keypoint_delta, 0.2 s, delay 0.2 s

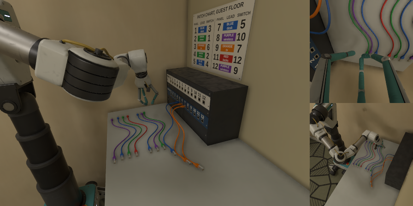R -68 343 803, 4 91 41, -99 -3 15, 15, tips 0 -29 200, 6 3 200, -5 3 200. Base. Camera 1262, -3 40 92, 100 6 0

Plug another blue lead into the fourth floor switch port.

R464515532462500509463499484t500500499i499500500m500500500 B500500500
